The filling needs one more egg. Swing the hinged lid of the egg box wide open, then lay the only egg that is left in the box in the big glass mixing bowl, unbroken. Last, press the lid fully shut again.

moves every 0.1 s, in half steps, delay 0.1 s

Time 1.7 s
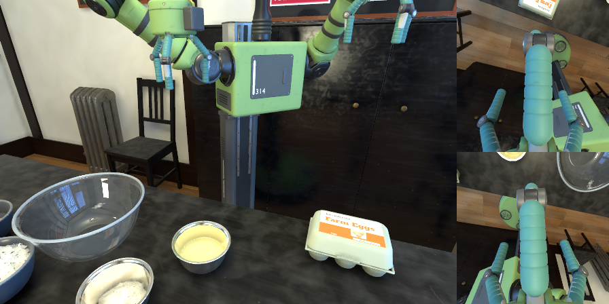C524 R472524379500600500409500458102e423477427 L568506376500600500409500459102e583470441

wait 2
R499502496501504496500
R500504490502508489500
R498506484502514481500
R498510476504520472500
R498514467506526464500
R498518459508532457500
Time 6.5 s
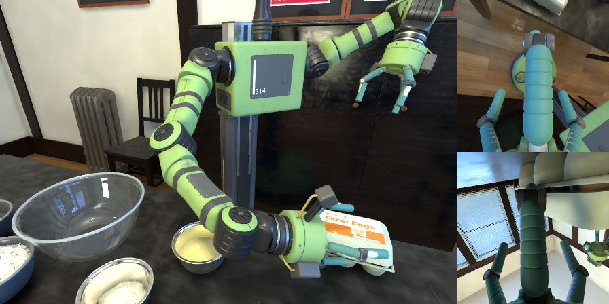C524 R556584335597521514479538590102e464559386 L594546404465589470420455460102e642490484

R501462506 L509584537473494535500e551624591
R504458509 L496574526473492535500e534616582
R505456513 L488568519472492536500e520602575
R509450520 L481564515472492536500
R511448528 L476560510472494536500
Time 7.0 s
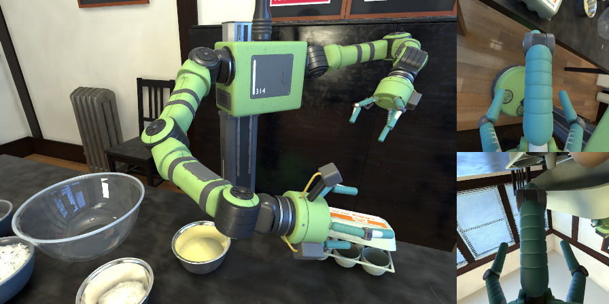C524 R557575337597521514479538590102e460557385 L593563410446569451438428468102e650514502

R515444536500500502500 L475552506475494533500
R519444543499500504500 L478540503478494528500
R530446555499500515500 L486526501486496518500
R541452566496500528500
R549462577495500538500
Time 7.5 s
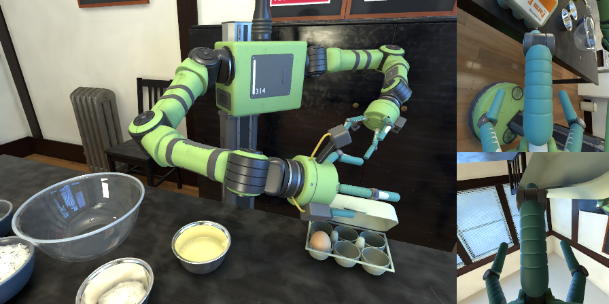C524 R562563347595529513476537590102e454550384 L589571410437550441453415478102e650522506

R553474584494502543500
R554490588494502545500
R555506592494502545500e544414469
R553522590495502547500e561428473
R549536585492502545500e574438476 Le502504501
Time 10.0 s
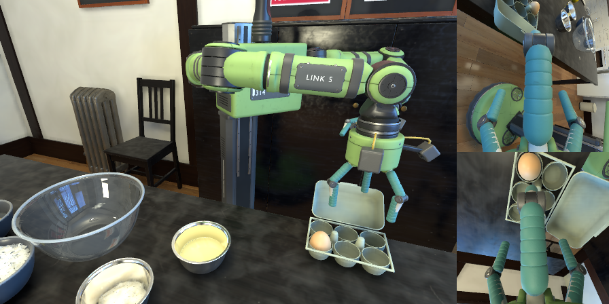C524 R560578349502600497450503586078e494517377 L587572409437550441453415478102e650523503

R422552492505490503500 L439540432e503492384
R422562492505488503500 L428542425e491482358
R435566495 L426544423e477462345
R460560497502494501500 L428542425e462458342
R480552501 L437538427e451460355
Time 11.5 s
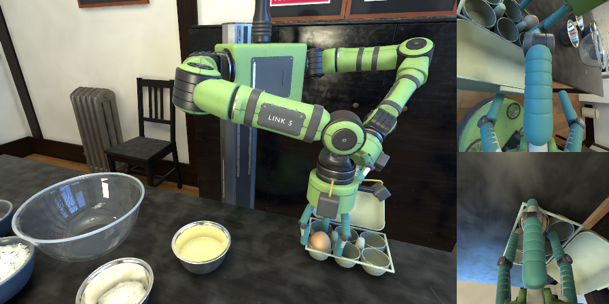C524 R545596348500600500444500583045e482526375 L564585381437550441453415478102e640516456

hold
R500500500
R500490500
R500476500
R500456500
R500442500 L500500500
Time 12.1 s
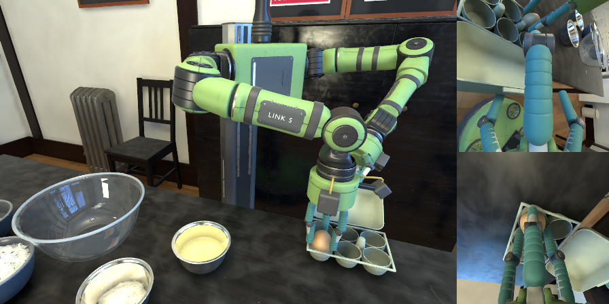C524 R545593348500600500444500583038e482524375 L564585381437550441453415478102e640516456

R500440500
R500450500
R500470500
R500486500
hold
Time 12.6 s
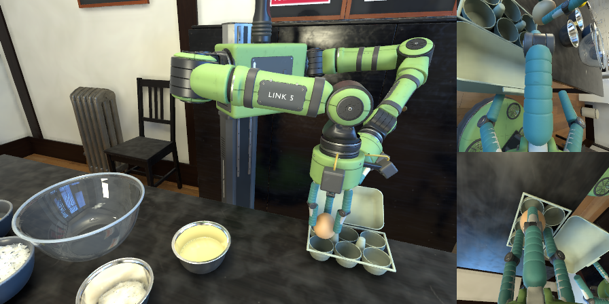C524 R545584348500600500444500583038e481520375 L564585381437550441453415478102e640516456

hold
hold
R486482501500502500500e484480502
R466464502500506500500e464472503
R431452504500510500500
R401454509500516500500
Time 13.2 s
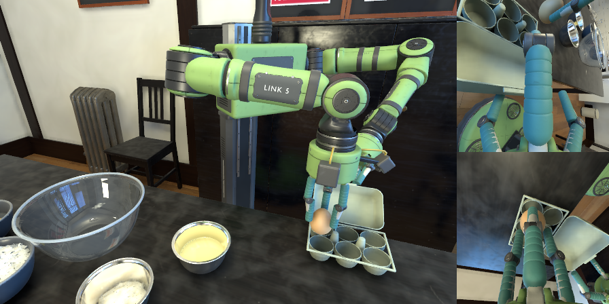C524 R540579348500600500446500584038e476517375 L564585381437550441453415478102e640517456

R381458510500518500500
R375460509500520500500
R373460510500520502500
R373462510500520502500
R373464510502520501500e392490547
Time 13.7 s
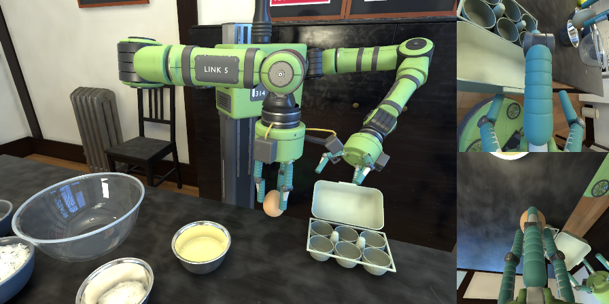C524 R514570350500600499458501591038e451514381 L564585381437550441453415478102e640517457

R371466510502522500500
R371470510502522500500
R371474510500522502500
R371480510500522502500
R370484508500522502500
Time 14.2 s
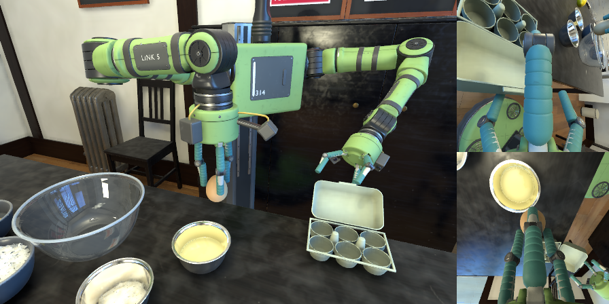C524 R486564352500600500474500596038e430515393 L564585381437550441453415478102e640516456

R368490509500522502500
R367494509500522502500
R367498511500522500500
R369498511500522500500
R369500511500522500500
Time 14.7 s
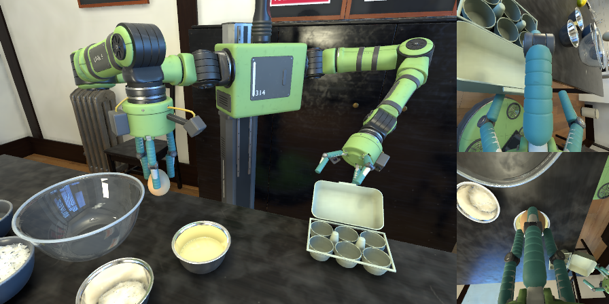C524 R458563355501600500490500599038e415521408 L564585381437550441453415478102e640516456

R368500509500522502500
R368510509500522502500
R373522510500522502500
R387548509500518502500
R405574508500514500500e484524545
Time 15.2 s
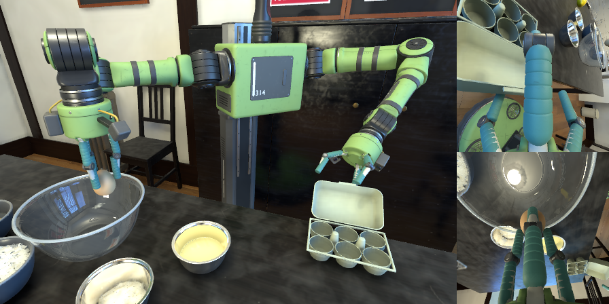C524 R431566357500600500506500600038e408526421 L564585381437550441453415478102e640516456

R432598506e488520534
R453606503500504500500e492520527
R474590502500502502500
R486566501
R494534501
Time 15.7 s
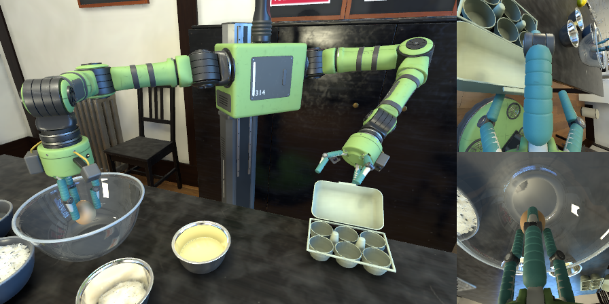C524 R420586357500600501510499600038e406529426 L564585381437550441453415478102e640516456

R498516500
hold
R500500500
hold
R500500500
R500514500
R500528500
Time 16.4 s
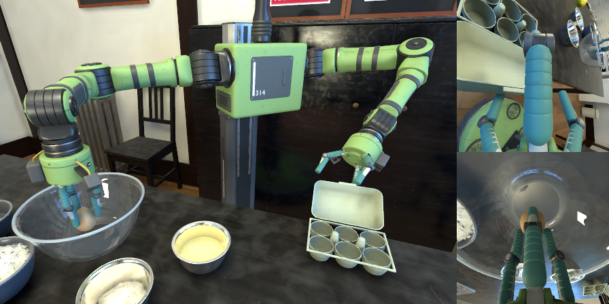C524 R420588357500600500510500600038e406529426 L564585381437550441453415478102e640516456

R500538500
R500538500
R500532500
R500524500
R500514500
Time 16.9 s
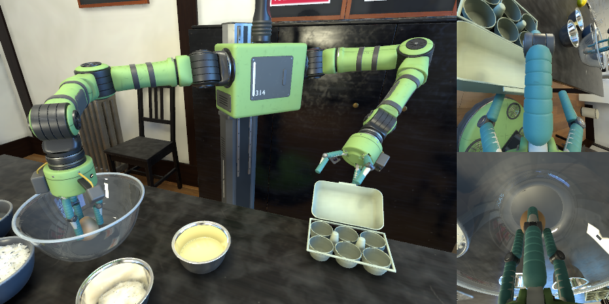C524 R420595357500600501510499600038e407529425 L564585381437550441453415478102e640516456

R500506500498500500526
hold
hold
hold
hold
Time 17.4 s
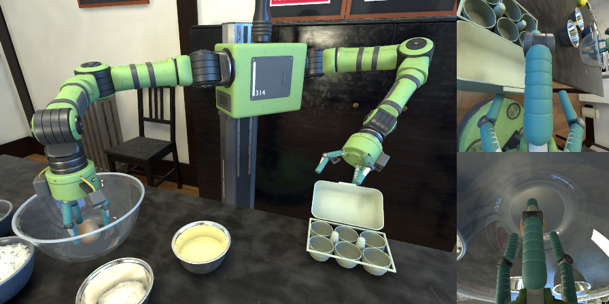C524 R420596357500600500510500600064e407529426 L564585381437550441453415478102e640516456

hold
hold
hold
hold
R500482502 L499482496
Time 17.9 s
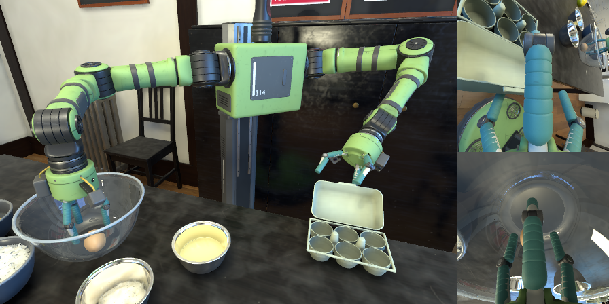C524 R420596357500600500510500600064e407529426 L564585381437550441453415478102e640516456

R500462500500500500538 L498464492
R502440500 L494444483
R500426500 L490436476
R500410500 L484432461
R500398500502500500500 L480432449
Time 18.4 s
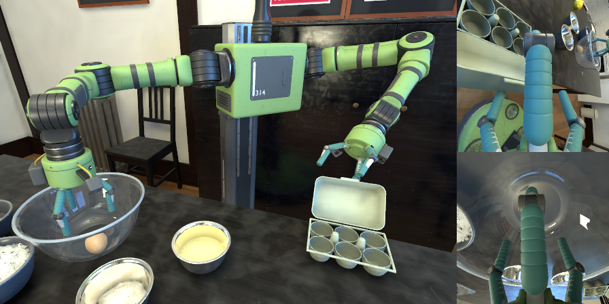C524 R420586358500600499510501600102e406528426 L563576378437550441453415478102e638510456

R502394500 L474438436
R502402500 L472446426
R500422500 L469462413
R500446498 L465478406
R500472500 L464500400
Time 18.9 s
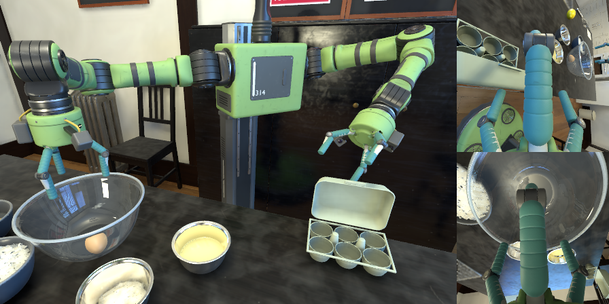C524 R420565358500600500510500600102e407526424 L558564363437550441453415478102e632510447

L462520402
R500498500 L466538411
L472550426
L481552447
L489548464
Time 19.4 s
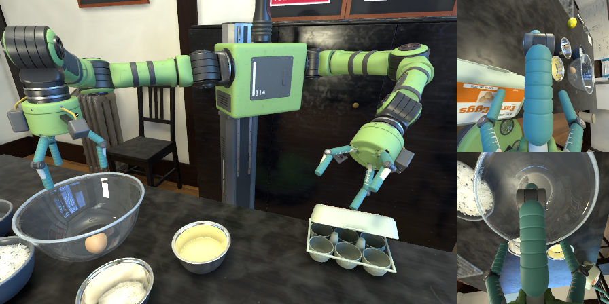C524 R420563358500600500510500600102e407526423 L550570344436550442453415478102e621524434

L494538477
L497532486
hold
L500510498
hold
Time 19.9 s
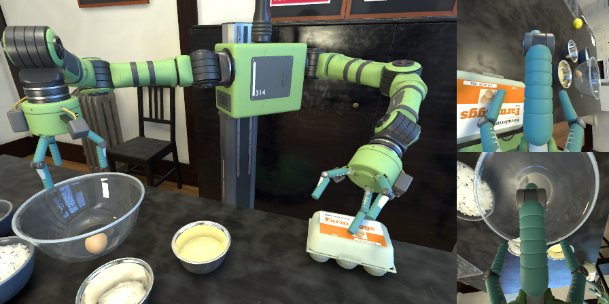C524 R420563358500600500510500600102e407526423 L549577340437550441453415478102e618530433

hold
hold
hold
L502502500
hold
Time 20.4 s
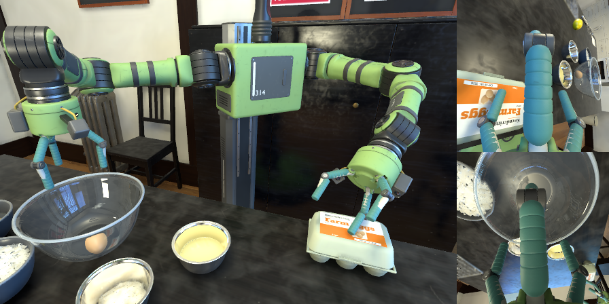C524 R420563358500600500510500600102e407526423 L549577340437550441453415478102e618530433

hold
L502482501
L503458503
L516432515
L529418528e535434527
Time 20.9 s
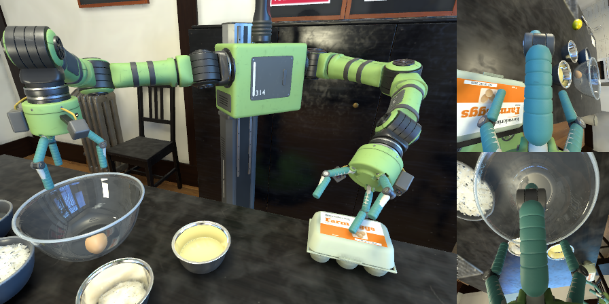C524 R420563358500600500510500600102e407526423 L550573340437550441453415478102e619526433

L545418543e550432544
L550424548e551440549
L545444543
L532462531
L517480519
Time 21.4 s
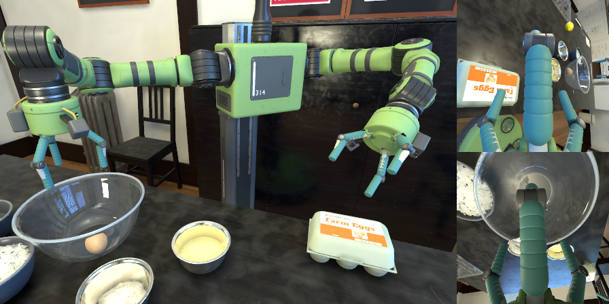C524 R420563358500600500510500600102e407526423 L559558349437550441453415478102e629514442

hold
hold
hold
hold
hold
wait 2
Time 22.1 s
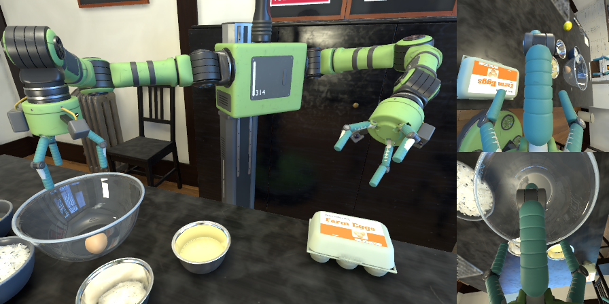C524 R420563358500600500510500600102e407526423 L560556350437550441453415478102e630514444

hold
hold
hold
hold
hold
L500498498
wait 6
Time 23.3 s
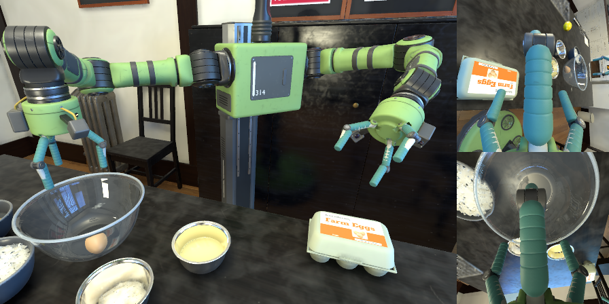C524 R420563358500600500510500600102e407526423 L560556350437550441453415478102e630514443

hold
hold
hold
hold
hold
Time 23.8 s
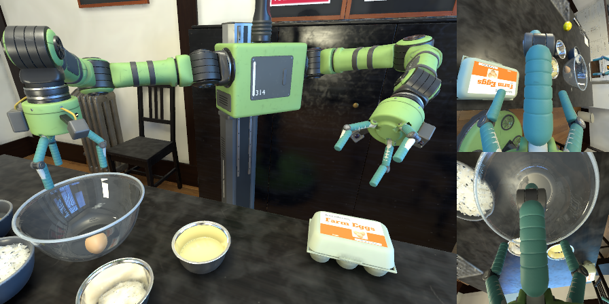C524 R420563358500600500510500600102e407526423 L560556350437550441453415478102e630514443

done
